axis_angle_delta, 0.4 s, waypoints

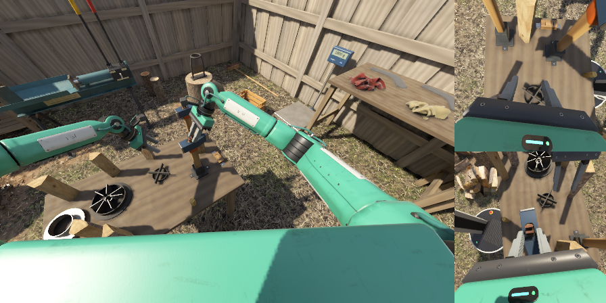R 581 128 293, -28 47 -83, 86 52 0, 27. L 616 332 195, 17 -47 -87, -94 -35 0, 52. Base. Camera 129 -1 784, 60 -3 -80, -4 -100 0

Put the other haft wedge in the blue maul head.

right position: 0.0 0.0 1.9; rotation: -0.92 -0.38 -0.02 1.1; gripper: 2.8
left position: 0.0 0.0 0.0
base: 0.0 0.0 0.0
